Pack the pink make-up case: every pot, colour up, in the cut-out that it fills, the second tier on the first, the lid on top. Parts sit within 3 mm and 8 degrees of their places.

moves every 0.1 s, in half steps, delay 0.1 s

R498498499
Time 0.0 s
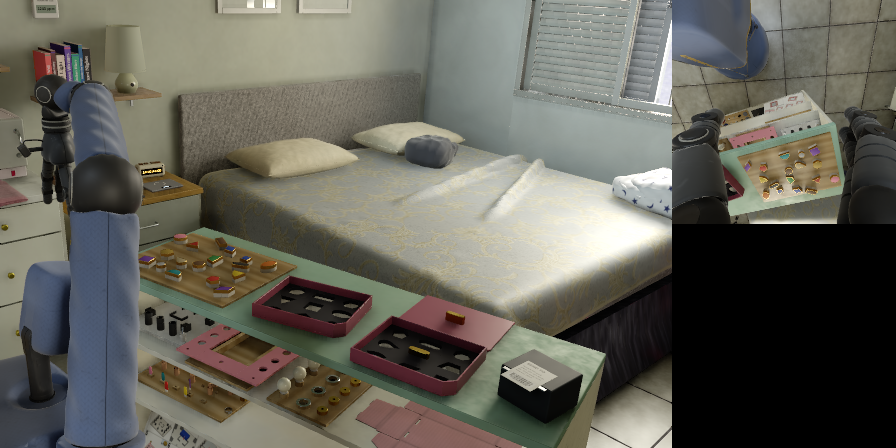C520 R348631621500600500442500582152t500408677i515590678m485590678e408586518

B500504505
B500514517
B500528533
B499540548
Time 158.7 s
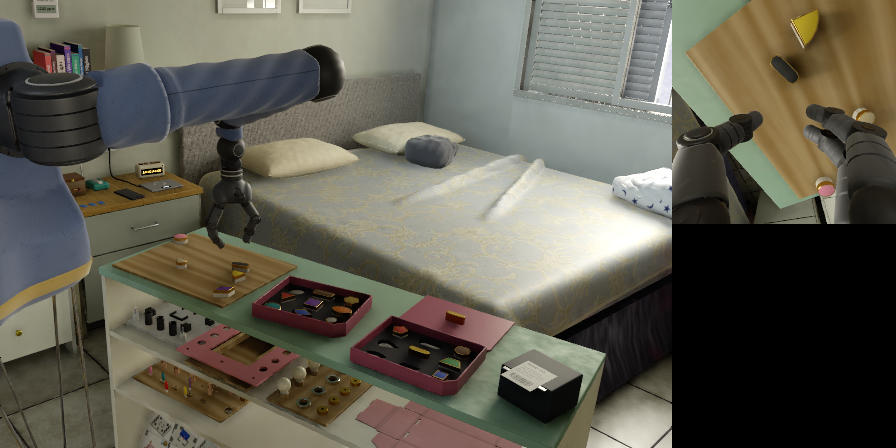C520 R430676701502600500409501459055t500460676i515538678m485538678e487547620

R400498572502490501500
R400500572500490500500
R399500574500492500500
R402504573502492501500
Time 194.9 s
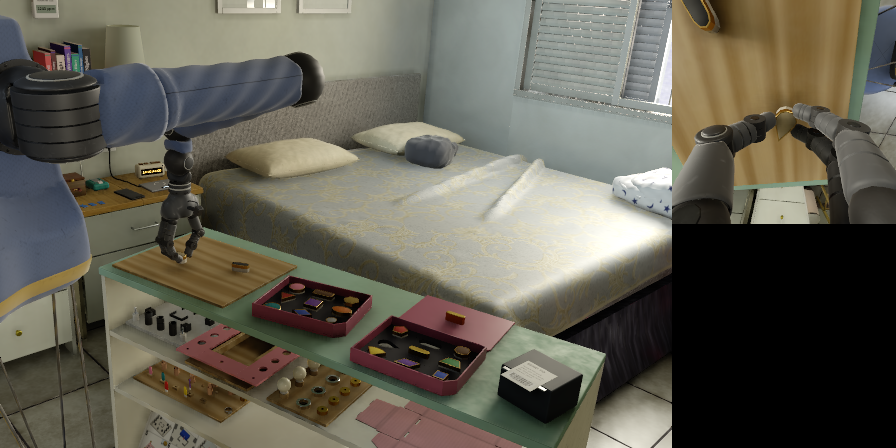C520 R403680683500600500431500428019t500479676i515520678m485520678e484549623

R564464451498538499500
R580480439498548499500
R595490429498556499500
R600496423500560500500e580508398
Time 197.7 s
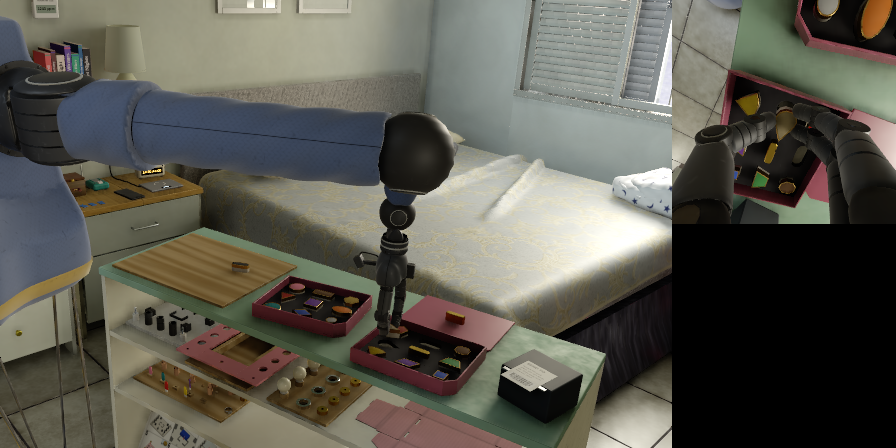C520 R538679586499600500531500595019t500479676i515520678m485520678e528555485

hold
hold
R496506500501502498500t500507498i500495498m500494498
R496516500t500506499i500496499m500495499
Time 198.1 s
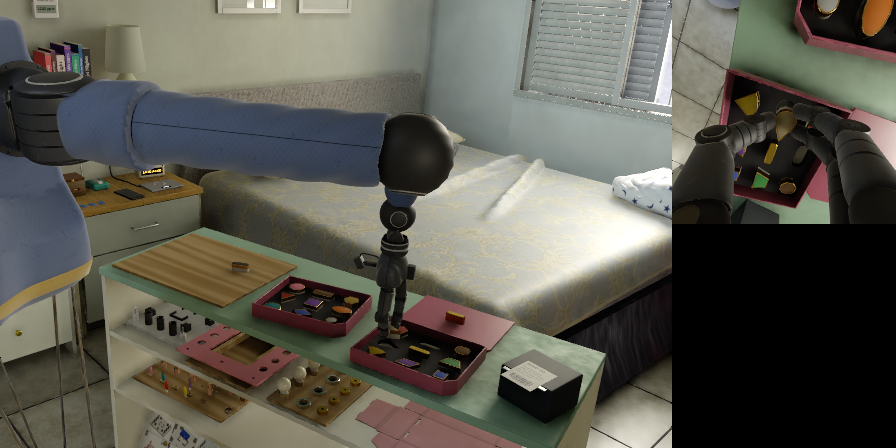C520 R538680586500600500532500595019t500479676i515520678m485520678e528555485

R496520500500502500500t500505499m500496499
R496518500t500504499i500497499
R497514501m500496499
R498510499i500497499
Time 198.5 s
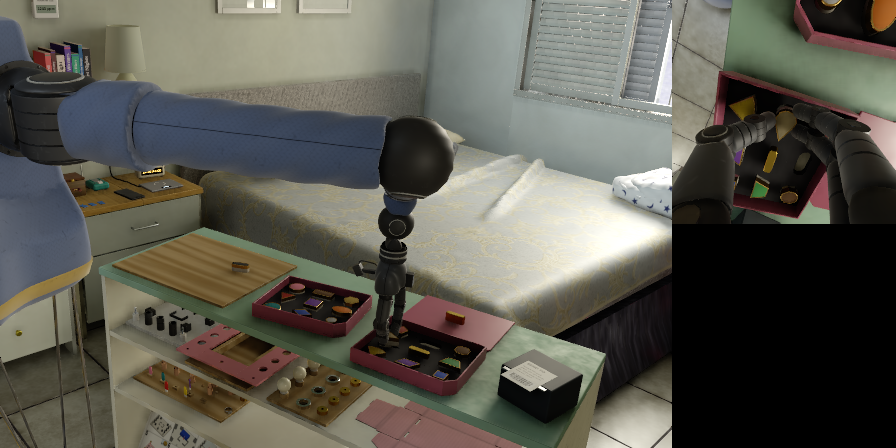C520 R538685586500600500532500595020t500478677i515520678m485521678e528557486

R498506499m500497499
R497502498t500503499
Ri500498500
R497498501
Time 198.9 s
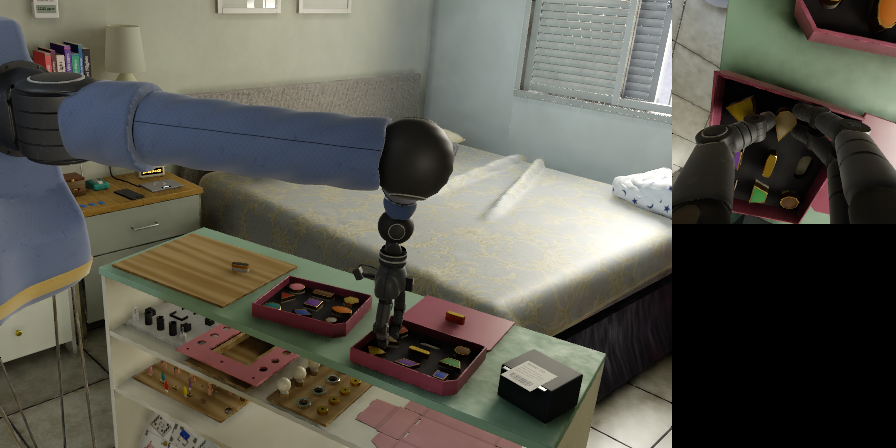C520 R538686586500600500532500595020t500478677i515520678m485521678e528557487

hold
hold
R498496499t500503499m500498499
Rt500501500i500499500m500499500
Rt500499500i500501500m500501500
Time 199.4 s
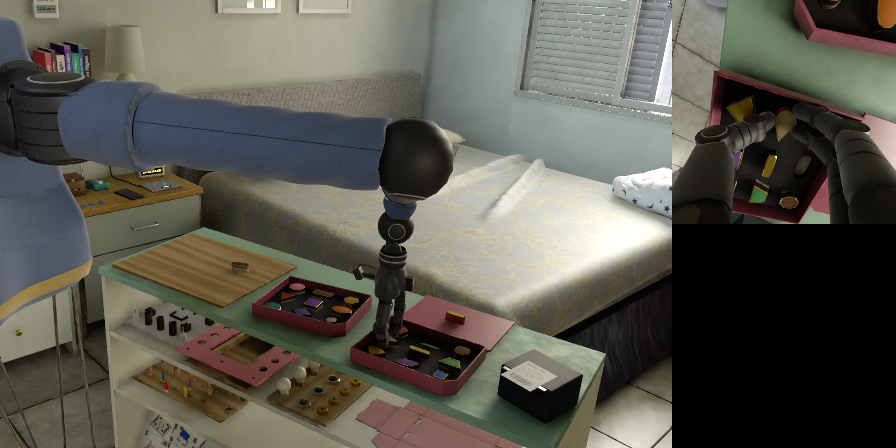C520 R538686586500600500532500595021t500478677i515521678m485521678e528557487

R496494500t500498500i500502500m500502500
Rt500496500i500504500m500504500
R498492499t500497500m500503500
R498482499
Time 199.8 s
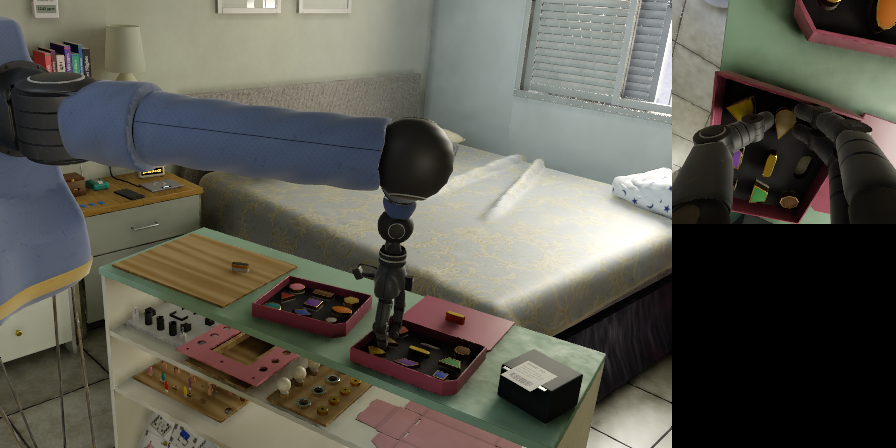C520 R538686586500600500532500595026t500475677i515523678m485524678e528557487

R498470499
R497466501
R496470500
R497480498
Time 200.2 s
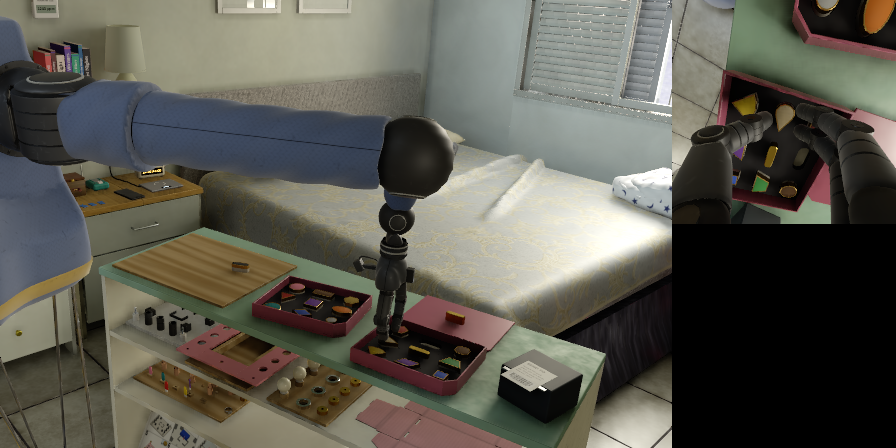C520 R538681586500600501532500595029t500473677i515525678m485525678e528556485

hold
hold
hold
R484494512t500494500i500506500m500506500
R471488527
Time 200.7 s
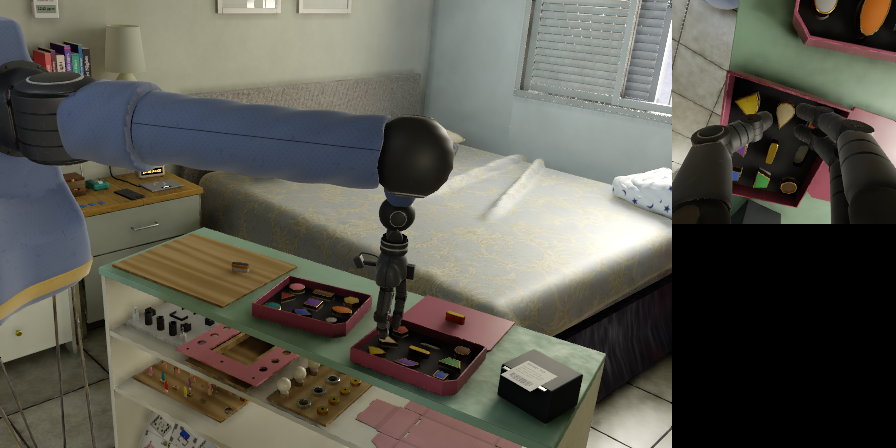C520 R538679586500600500532500595029t500473677i515525678m485525678e528556485

R455484543
R443484557
R428486572498498499500e514486577
R417488582e513482595
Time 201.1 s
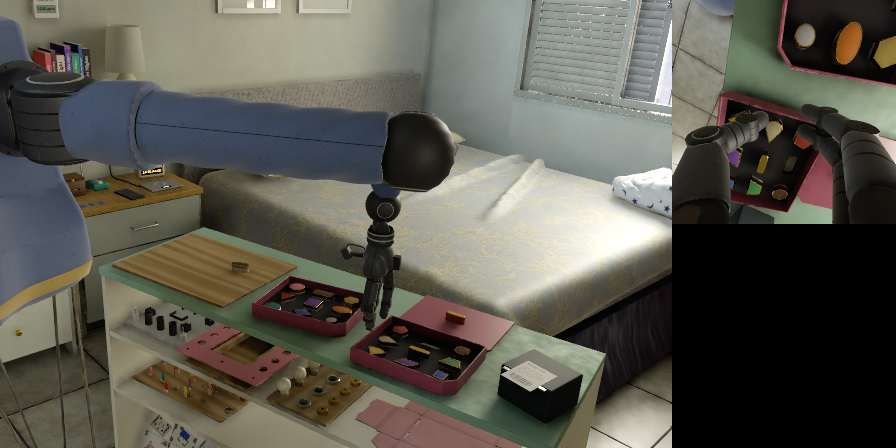C520 R529677595500600500532500595040t500468677i515530678m485531678e529556492

R411490590500498500500e510490600
R410496587
R411496585500496500500
R409496589e498502609
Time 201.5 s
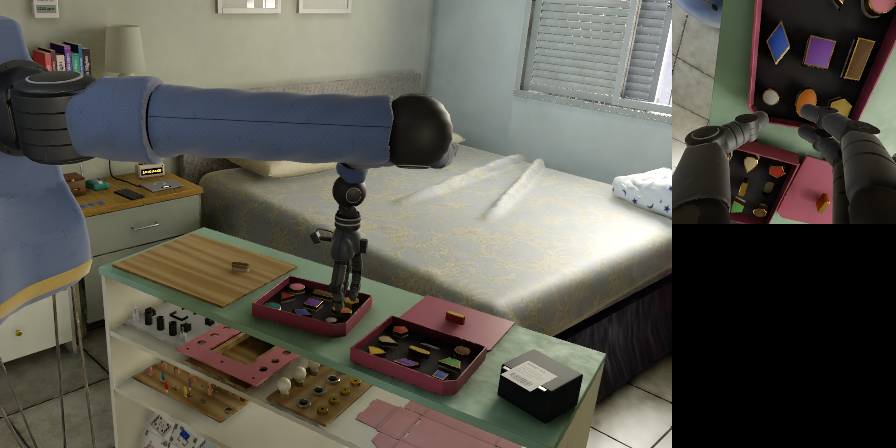C520 R509676616500600500531500595041t500468677i515531678m485531678e532553520

R412498588e493500611
R411498590502498501500e487504609
R409496589e481506611
R410496587500498500500e479510610
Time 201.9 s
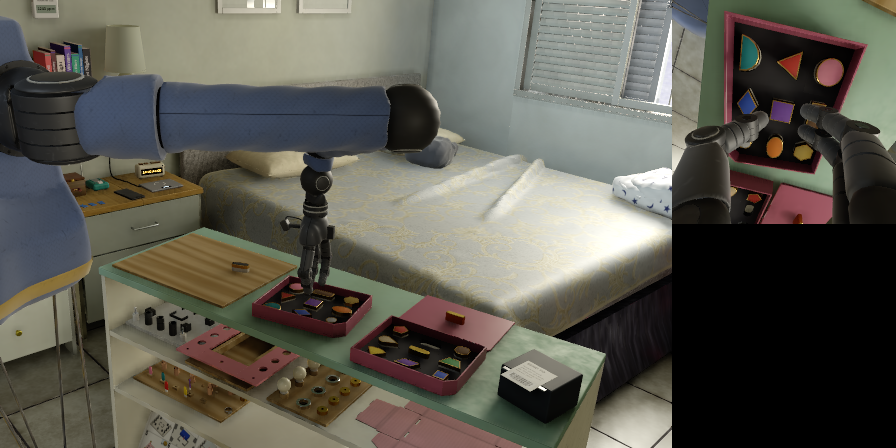C520 R492676633500600500529500596041t500468677i515531678m485531678e530553539

R411494590502496501500e470508611
R410502587e467510608
R412496588502498501500e460502608
R412496588500498500500e453480616
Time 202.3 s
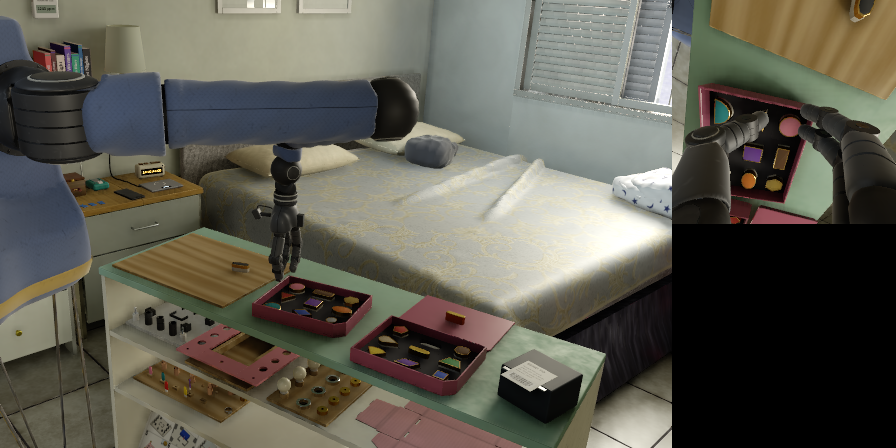C520 R470676654500600500527500596041t500468677i515531678m485531678e521554571

R412500588e443482617
R413502586503498499500e444496604
R423514571e451520583
R438510561502498501500e457514568
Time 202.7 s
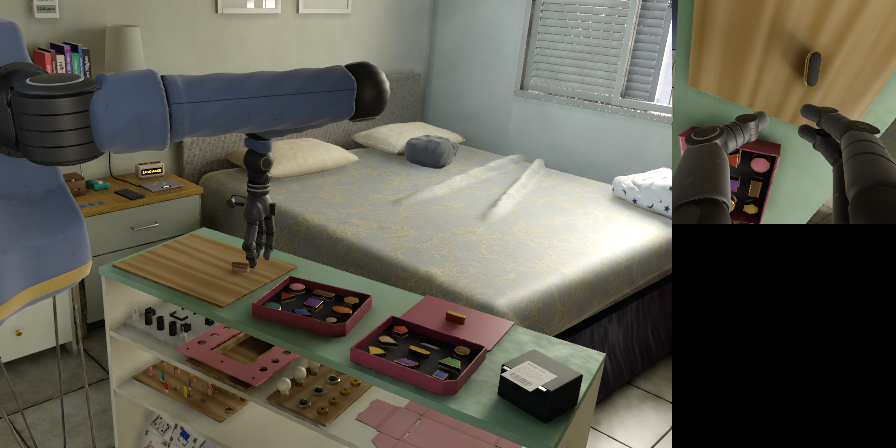C520 R451677673500600500526500597041t500468677i515531678m485531678e509552594

R452514544
R465510533
R481508517
R493504505
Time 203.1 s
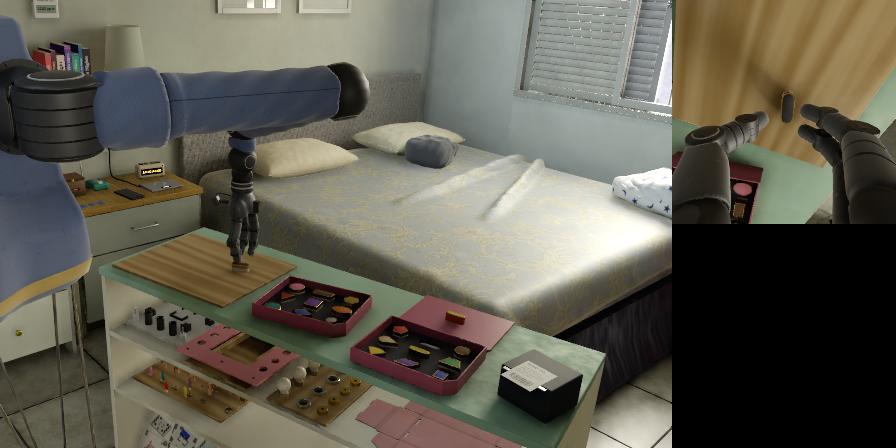C520 R443680682500600499525501597041t500468677i515531678m485531678e503554602

R498502499
hold
hold
hold
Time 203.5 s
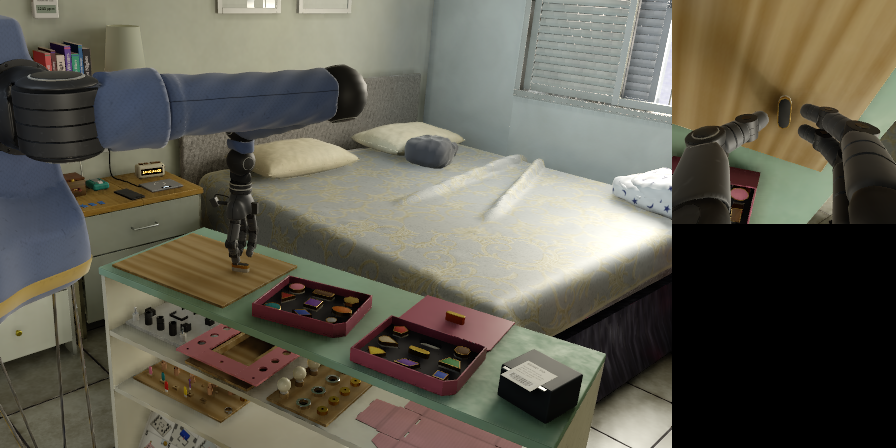C520 R443681683500600500525500597041t500468677i515531678m485531678e503555603

R497508501t500506500i500494500m500495500
R497518501
R498524499t500506500i500494500m500495500
R498520499t500506500i500494500m500495500
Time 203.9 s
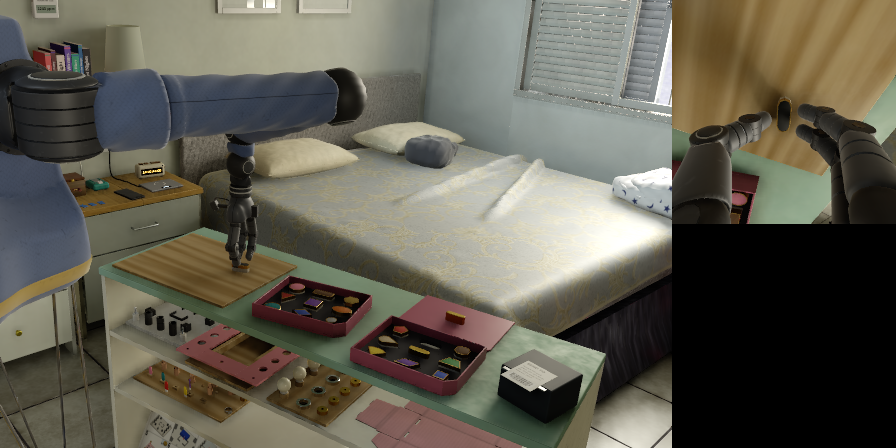C520 R442684683500600500525500597031t500473677i515526678m485527678e503556603

R498514499t500506500i500494500m500495500
R498508499t500506500i500494500m500495500
Rt500506500i500494500m500495500
Rt500503500i500498500m500495500
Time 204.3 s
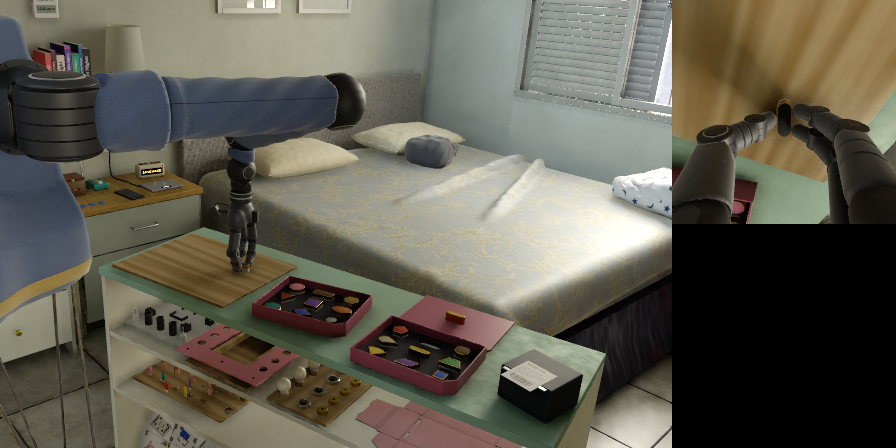C520 R443687683500600500525500597019t500479677i515520679m485522678e503559603

Rt500503499i500497499m500498499
Rt500506497i500494498m500496498
Rt500510496i500492497m500493497
Rt500511496i500492497
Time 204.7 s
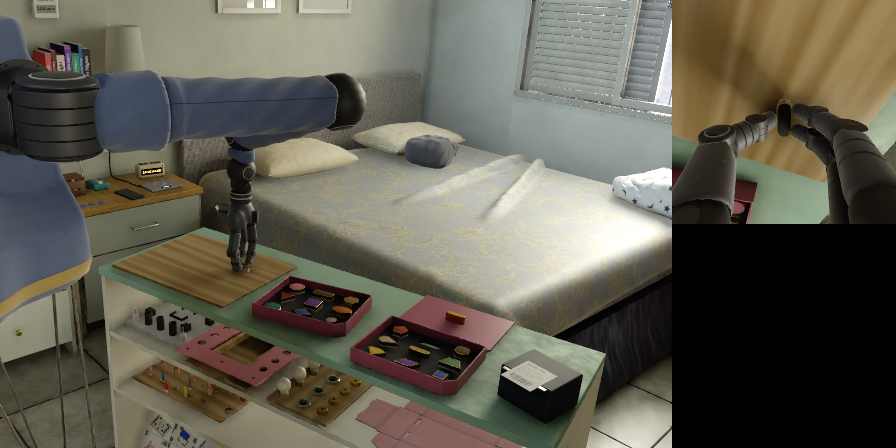C520 R443687683500600500525500597017t500480677i515519679m485521678e503559603

R496498500i500491496m500492497
Ri500491497
hold
hold
R498484499
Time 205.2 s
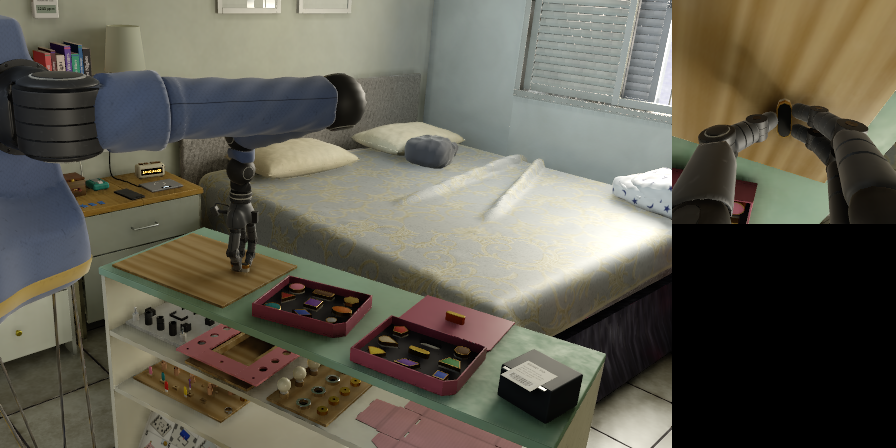C520 R442687683500600500525500597016t500481677i515519678m485520678e502559603

R501468498
R511452488501502498500e514470483
R525444475e526462466
R545448461503504499500e539466444
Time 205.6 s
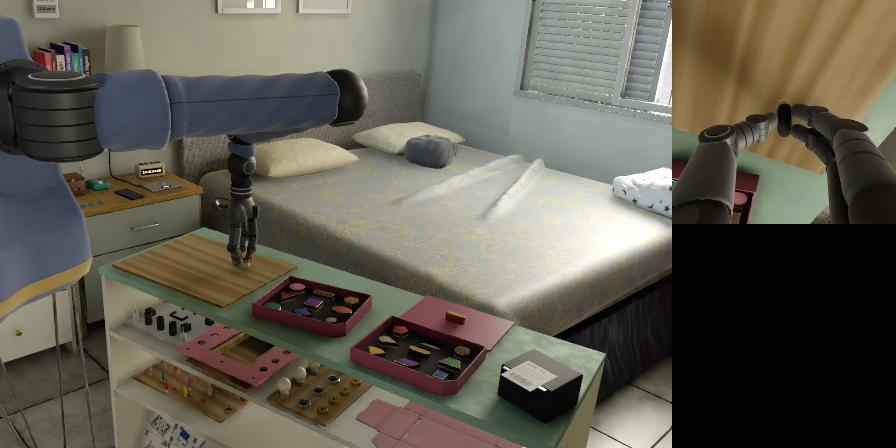C520 R445680681500600501526499597016t500481677i515519678m485520678e506553599

R562464447503506499500
R578480434503508499500
R591490423503508499500e558494393
R596496419504510497500e556494385
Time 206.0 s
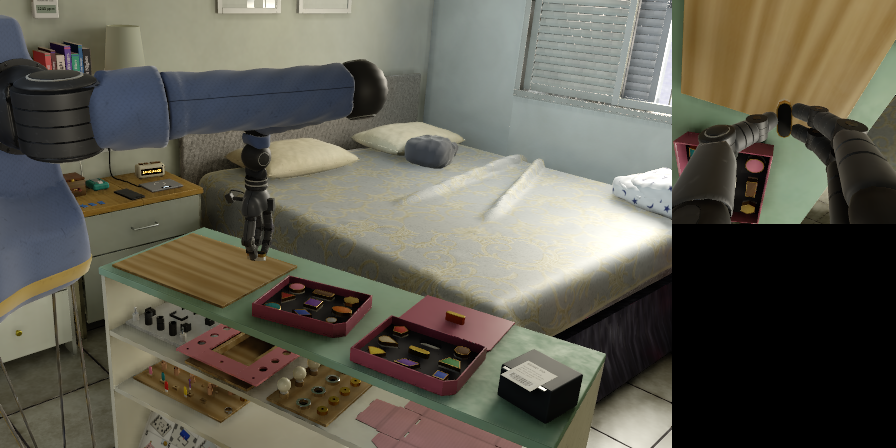C520 R457674671501600503530497595016t500481677i515519678m485520678e514550585

R596496419504510497500e548500382
R597498417504510497500e545504379
R596496419504508497500e537500381
R595494420504508497500e531500380
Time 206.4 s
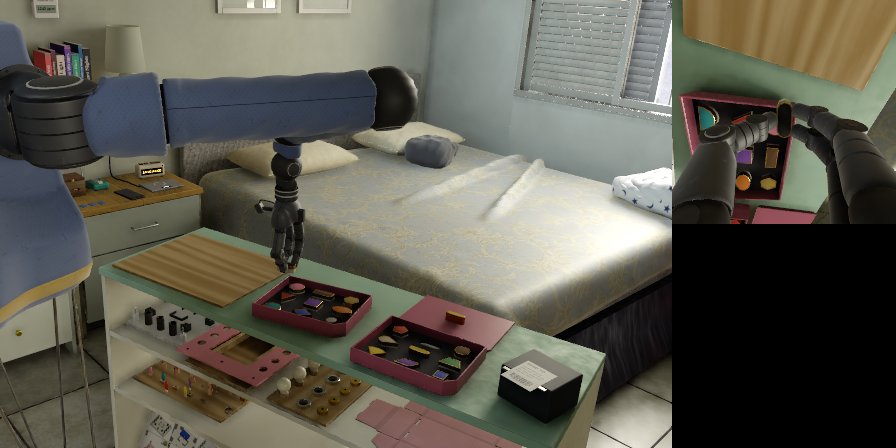C520 R479674654502600506536493593016t500481677i515519678m485520678e525549560

R595502416504510497500e525510374
R599498418504510497500e518510377
R598494420504510497500e513502379
R595496420504510497500e506506387
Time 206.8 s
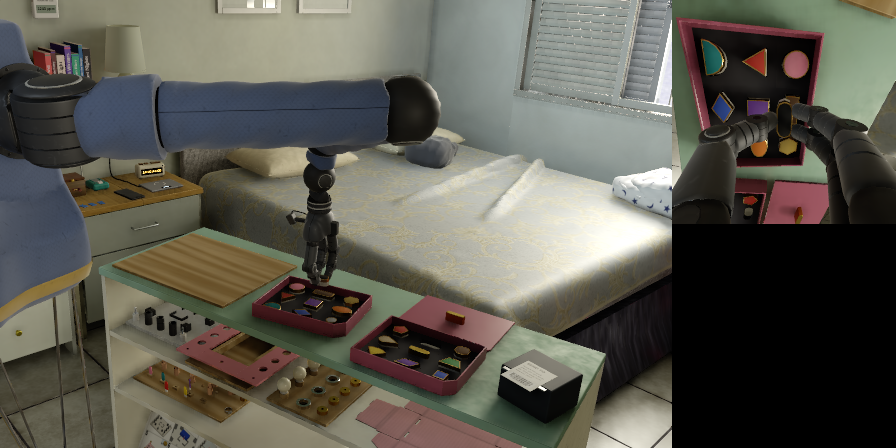C520 R501674636504599509542490590016t500481677i515519678m485520678e531550533

R594500418504508497500e501512388
R596498419505508496500e496510388
R599496418505510496500e492508392
R597496417503510495500e489510402
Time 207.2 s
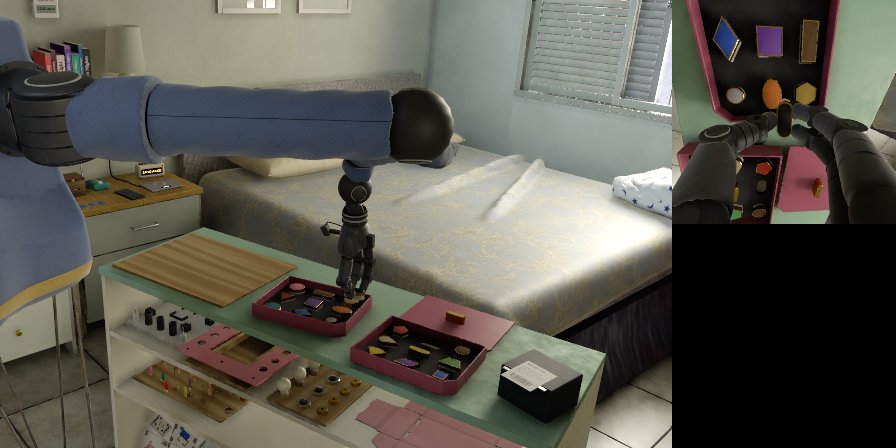C520 R523674619506599512548486587016t500481677i515519678m485520678e531551507

R596496419503510495500e486512407
R596500419505510496500e484514415
R592506421504510497500e482514421
R582510431504508497500e485514441
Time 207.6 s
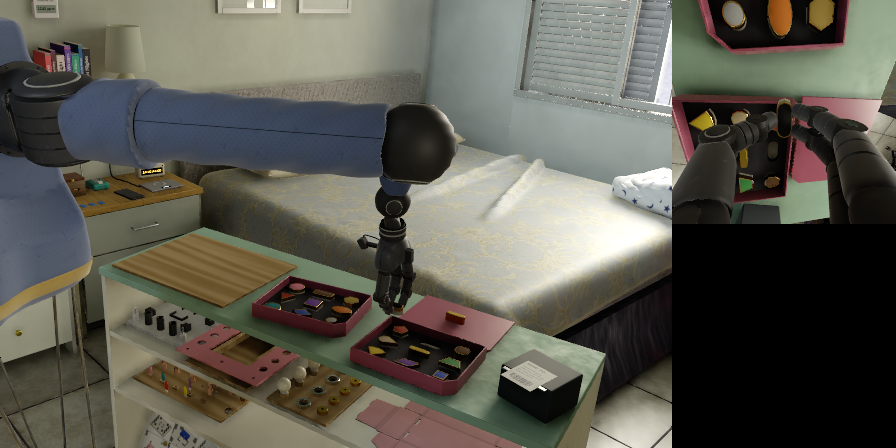C520 R545674601509598515554482582016t500481677i515519678m485520678e528553486

R569514442502506497500e488514452
R550514457502504497500e491512467
R533512470502504497500e492506482
R518506485
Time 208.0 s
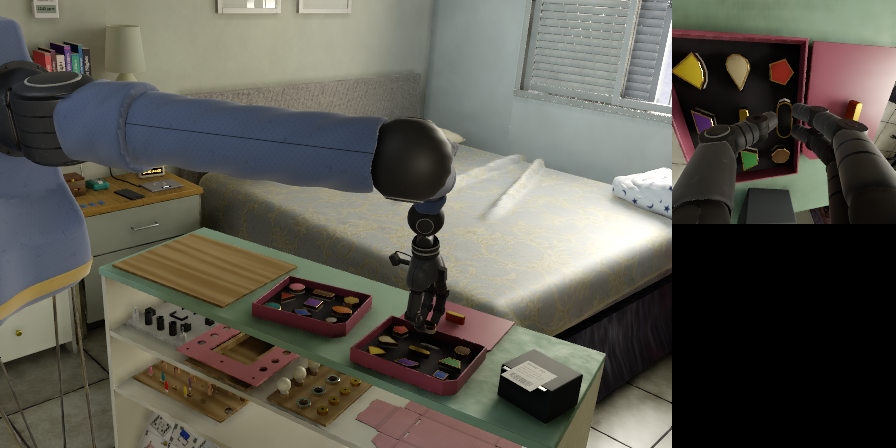C520 R561678588511598517558480579016t500481677i515519678m485520678e525555474

R503502495
hold
hold
hold
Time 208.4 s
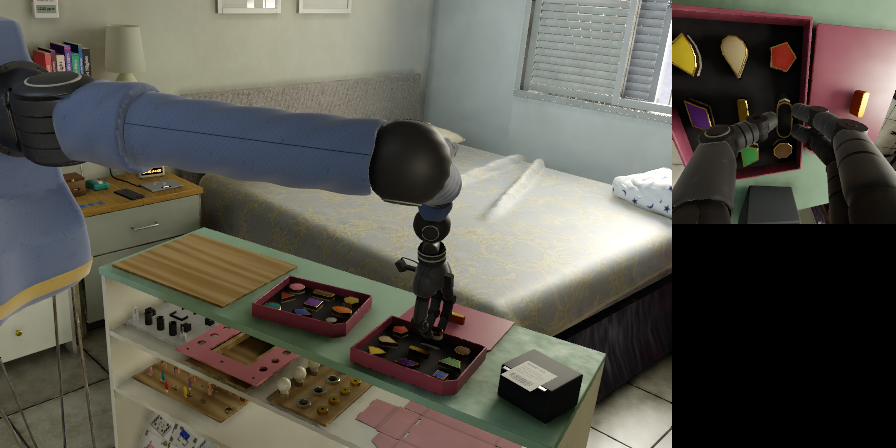C520 R563679586512598517558479579016t500481677i515519678m485520678e525555474

R497506501t500508497i500493498m500494499
R498514499500498500500t500507498m500495499
R498516499t500506498i500494498m500496499
R498516499i500495498
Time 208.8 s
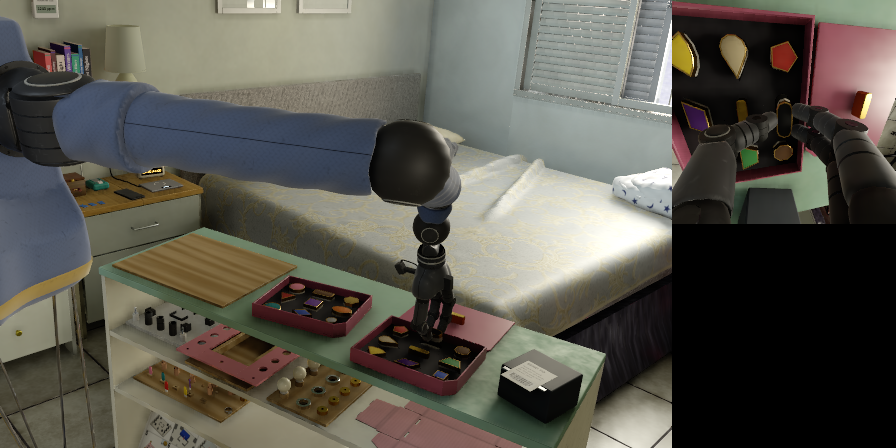C520 R563682586512598517558479579017t500481677i515519678m485521678e525556475

R497512498t500505498m500496499
R497508498
R497504501m500497499
R497502501
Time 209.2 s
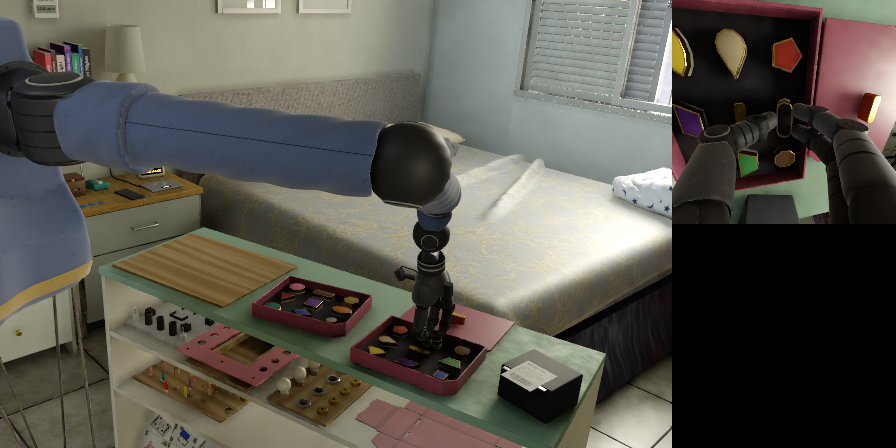C520 R563685586512598517558479579017t500480677i515519678m485521678e525557476

Rt500505499i500496499
Rt500504499
hold
hold
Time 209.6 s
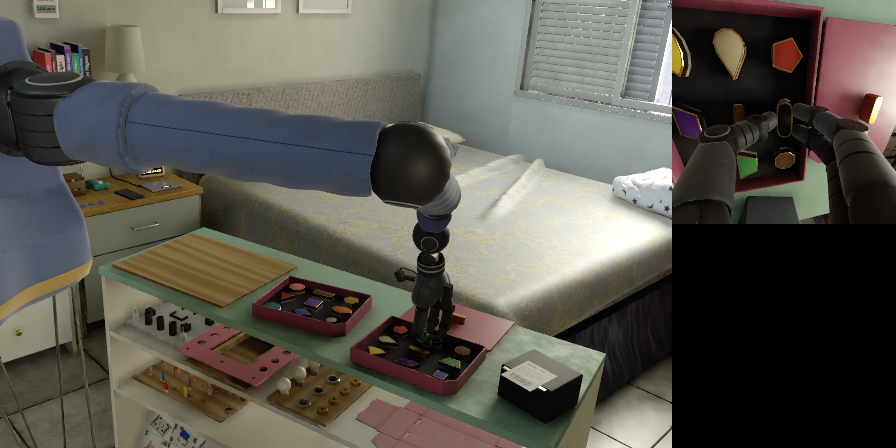C520 R563685586512598517558479579017t500480677i515519679m485521678e525557476

hold
hold
hold
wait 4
Rt500503499i500497499m500498499
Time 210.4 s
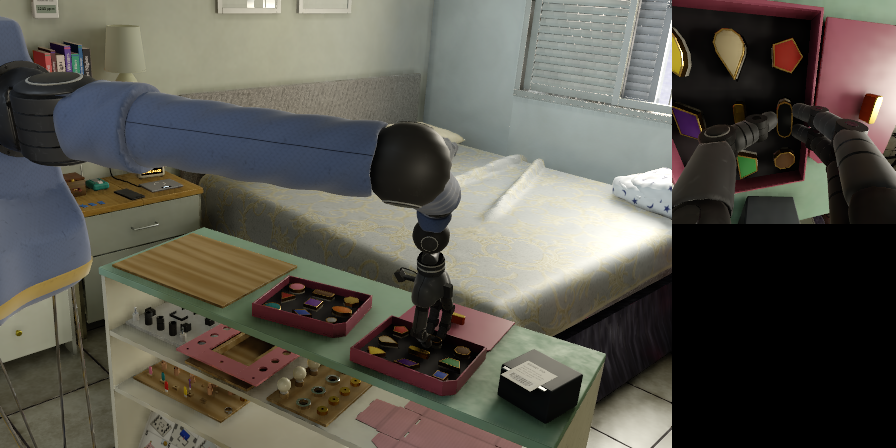C520 R563685586512598517558479579017t500480677i515519679m485521678e525557476

R498496499t500501500i500499500m500499500
Rt500499500i500501500m500501500
R496494500t500497500i500502500m500502500
R496494500t500496500i500504500m500504500
R497492501t500496500i500504500m500504500
R498482499m500501500
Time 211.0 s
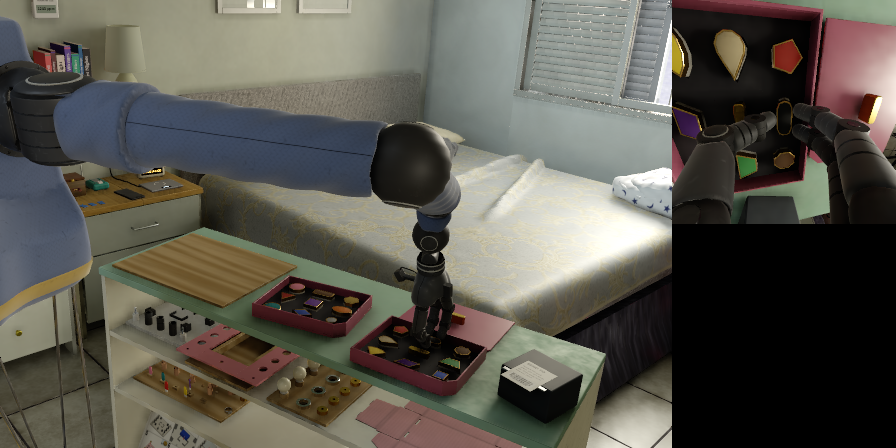C520 R563685586512598517558479579022t500478677i515522679m485523679e525557476

R498472499
R498468499
R497470501i500499499
R497480501
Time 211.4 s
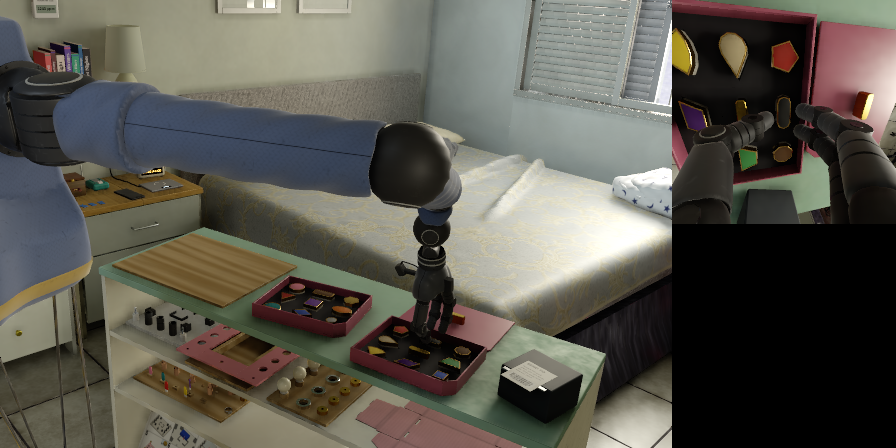C520 R563680586512598517558479579027t500475677i515525679m485525679e524556474

hold
hold
R490498490496498503500t500496499i500504500m500503499
R483500477490498506500t500495499i500505500m500504499
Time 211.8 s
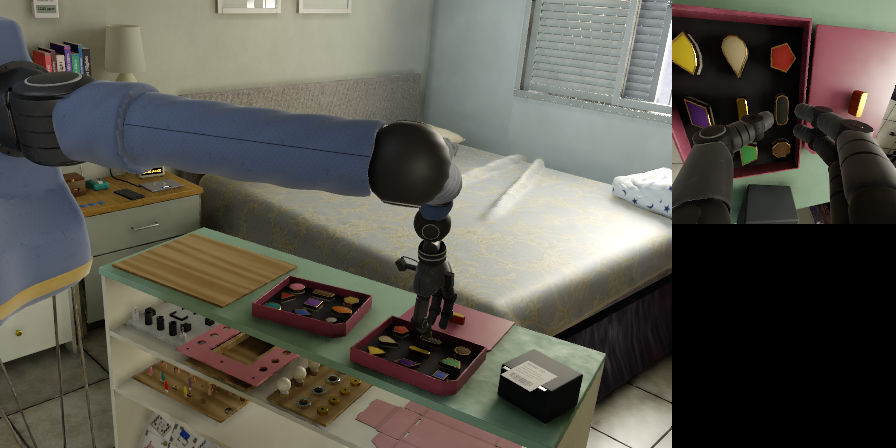C520 R563679586512598517558480579027t500475677i515524678m485524679e524556474

R474500465482496511500t500496500
R469500457481494514500m500502500
R473500462481494513500e507490525
R480500470485496510500
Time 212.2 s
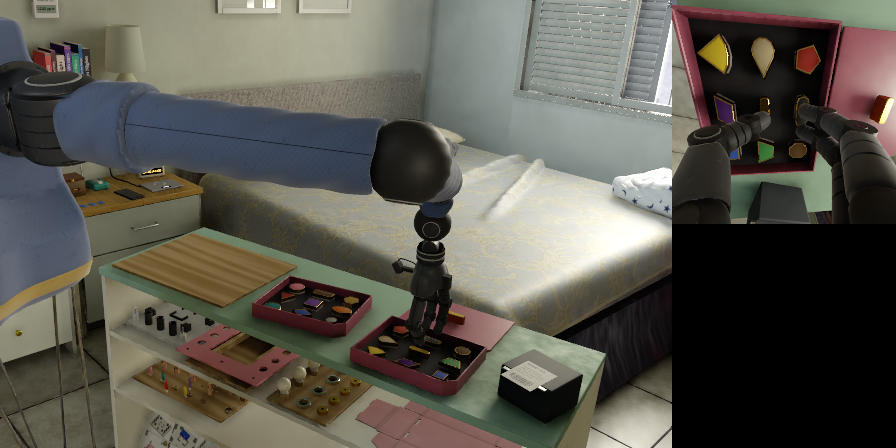C520 R559679579505600507556492582035t500470677i515528678m485528678e525555475

R487496486
R492498493496500503500
hold
hold
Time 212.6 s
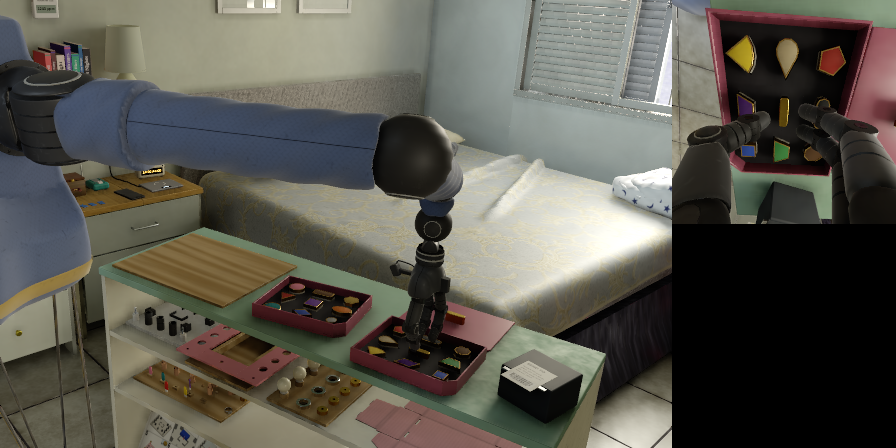C520 R556680575500600501555500584035t500470677i515528678m485528678e526554478

hold
R497506501t500506500i500495500m500496500
R495518502
R496524500t500506500i500495500m500496500
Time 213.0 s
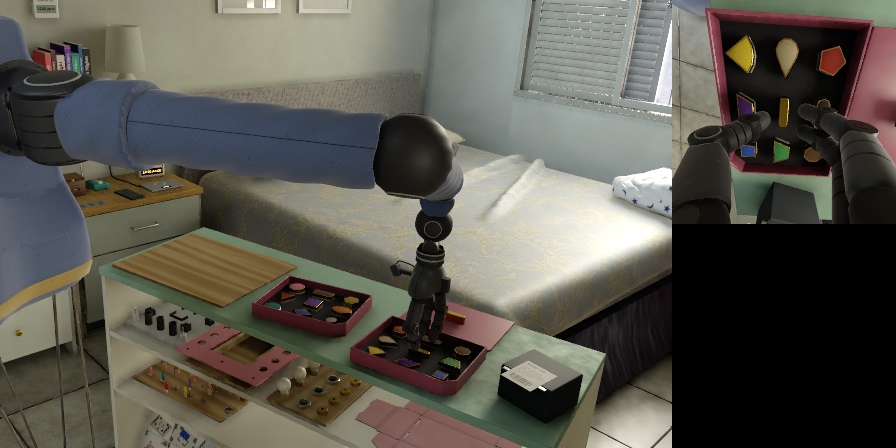C520 R556681575500600500555500584031t500473677i515526678m485526678e526555479

R498522499t500506500i500495500m500496500
R498516499t500506500i500495500m500496500
R497506501t500506500i500495500m500496500
R496500500t500506500i500495500m500496500
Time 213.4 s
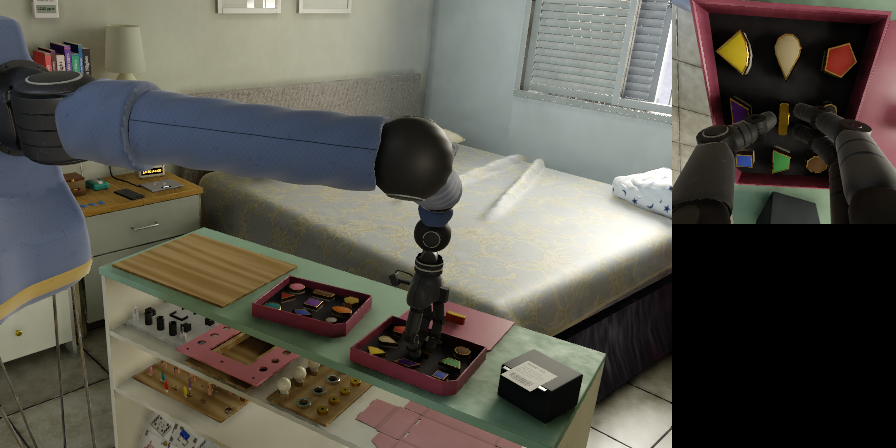C520 R556686575500600500555500584018t500480677i515520678m485522678e527556480

Rt500501500i500495500m500496500
Rt500499500i500495500m500496500
Ri500500499m500496501
R498498499i500501500m500496501
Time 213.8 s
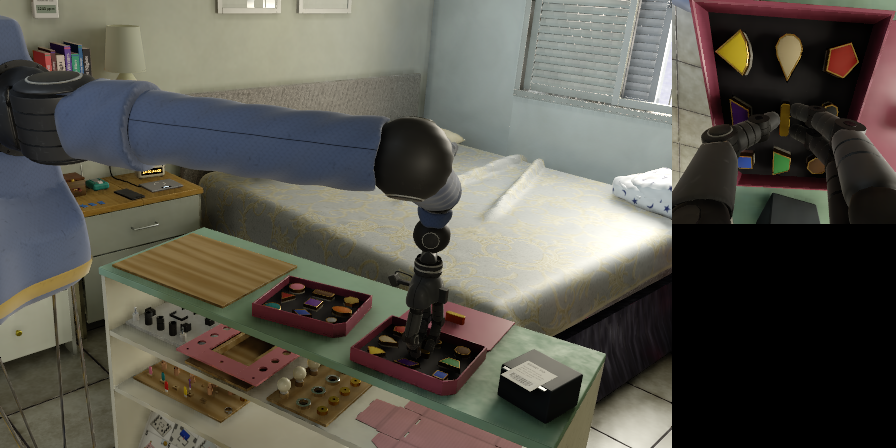C520 R556686575500600500555500584012t500483677i515516678m485518678e526556480

Rm500495500
Rm500494500
Rt500505498i500497499m500497499
R497496498t500514494i500490496m500491496
R497482498t500523490i500484494m500485493
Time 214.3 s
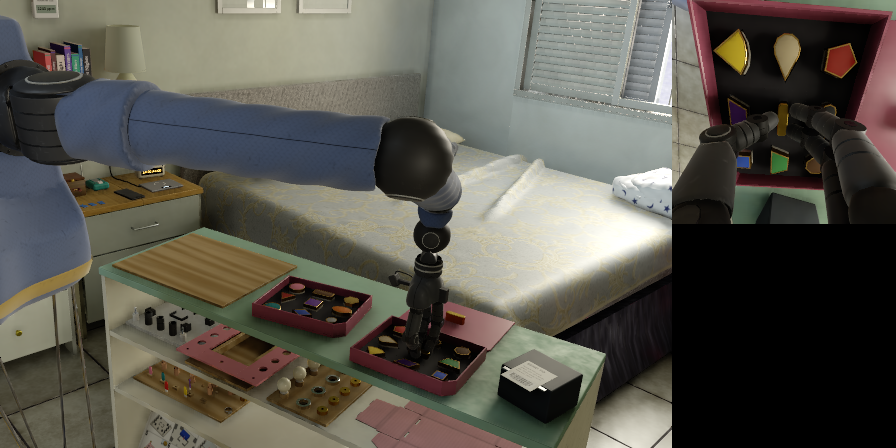C520 R556686575500600500555500584010t500482677i515516678m485514679e526556480

R496464503t500524488i500484493m500482491
R487442511t500523489m500481491
R473428519500498500500i500483492
R458436534i500483493e503482515
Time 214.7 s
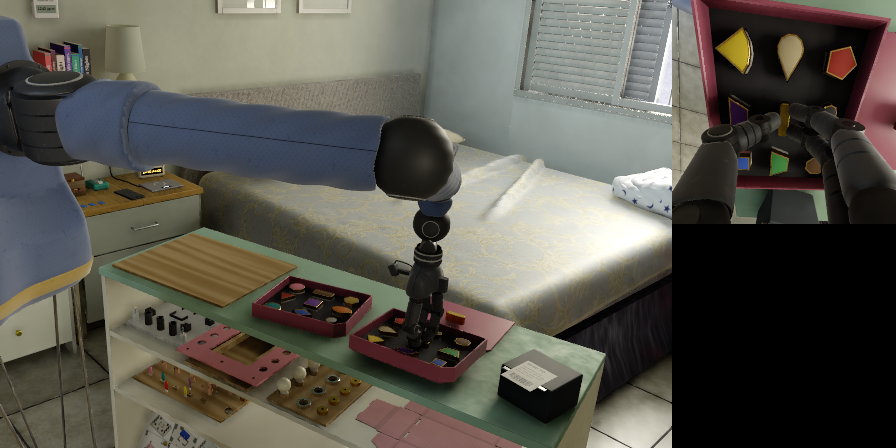C520 R553677577500600501554500584007t500485676i515514677m485513678e526554478

R448454547498496499500e509482533
R435472558498494499500e512490548
R426486566499494502500e514490556
R420494570499496502500e515494563
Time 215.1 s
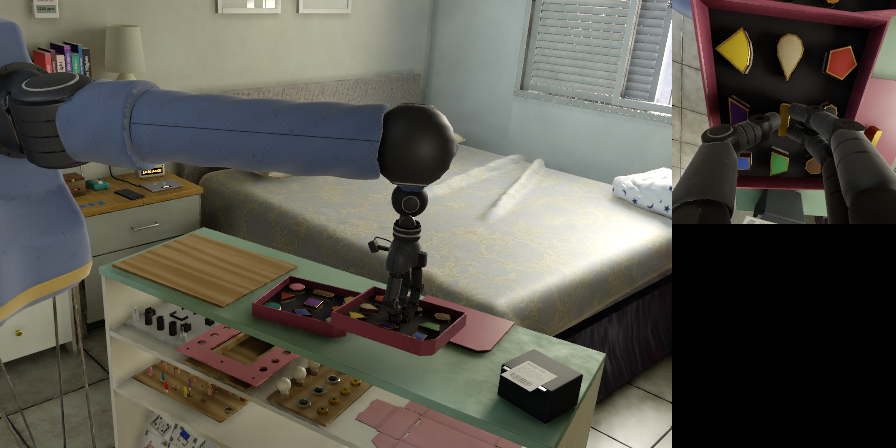C520 R542671587501600500552500586007t500485676i515514677m485513678e527551484

R417494570500496500500e513496571
R418494569500494500500e511496570
R420492570502494501500e509492574
R421494568502494501500
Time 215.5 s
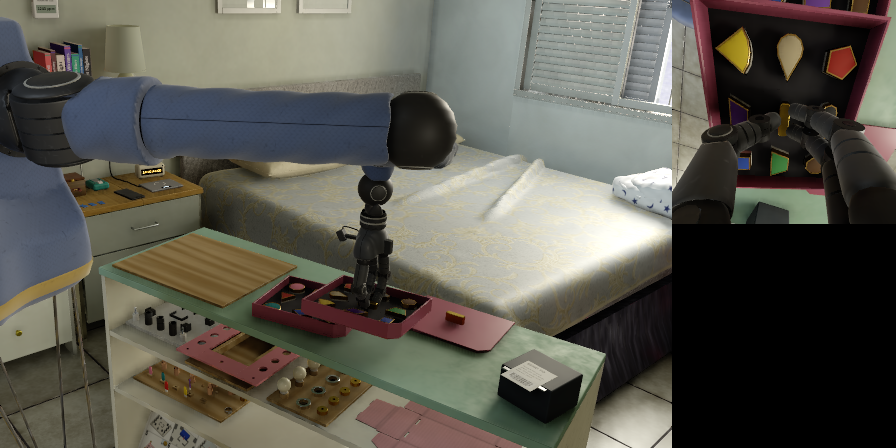C520 R525671602501600500549500587007t500485676i515514677m485513678e530550499

R418494569502494501500
R419498567500494500500e502500586
R421500568500494500500e500498585
R431500562e498504577
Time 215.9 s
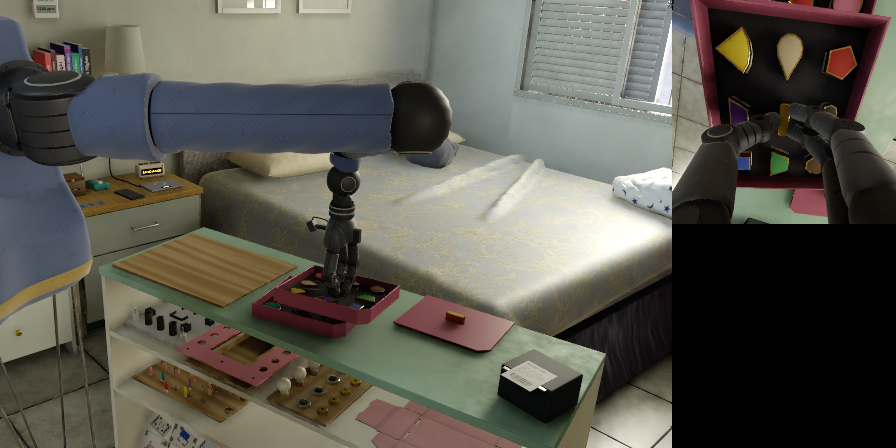C520 R508671618501600500545500590007t500485676i515514677m485513678e531549517

R443502548499496502500e498508561
R457502536e498506545
R469504522502498501500e496506532
R483500514
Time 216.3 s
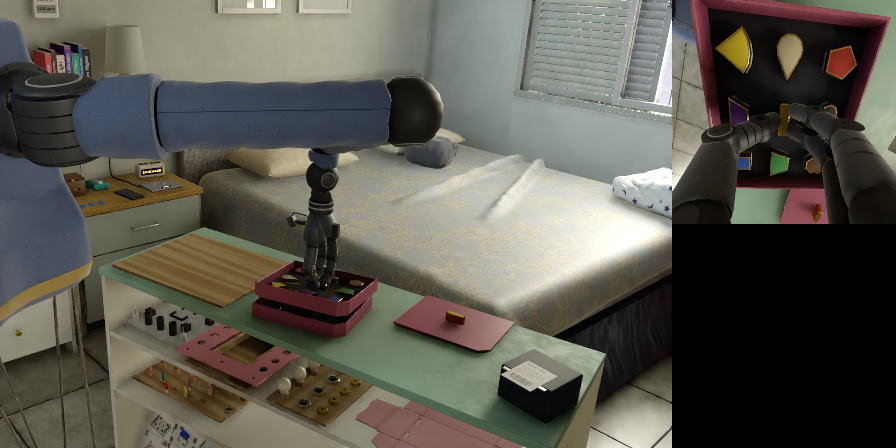C520 R496673628500600500542500591007t500485676i515514677m485513678e531549533

hold
hold
R498494499
hold
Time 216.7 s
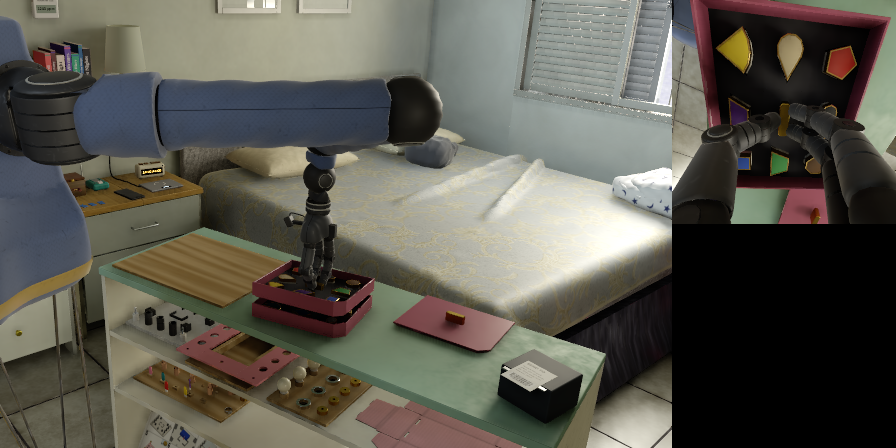C520 R496674629500600500542500591007t500485676i515514677m485513678e530549534

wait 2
R497500498503498499500
R497506498504496500500
R497508498503496499500
R497508498503496499500t500521490i500482492
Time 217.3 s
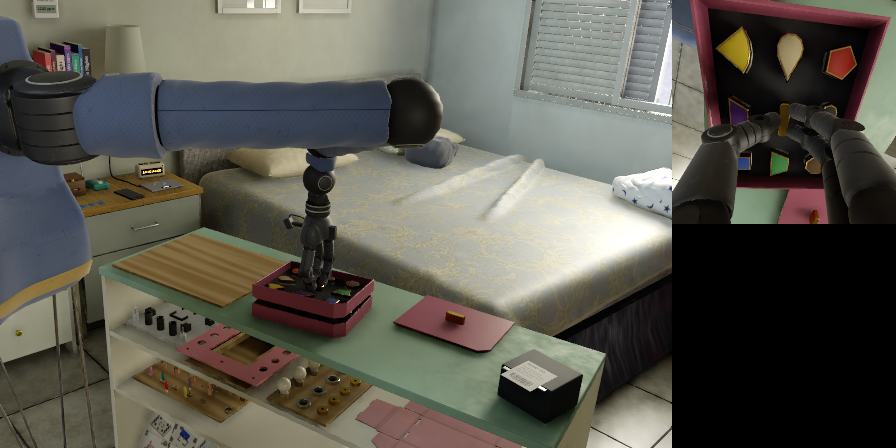C520 R496675628500600502541499591007t500485676i515514677m485513678e531550533

R496508500
R497506498
R498502499
R498502499
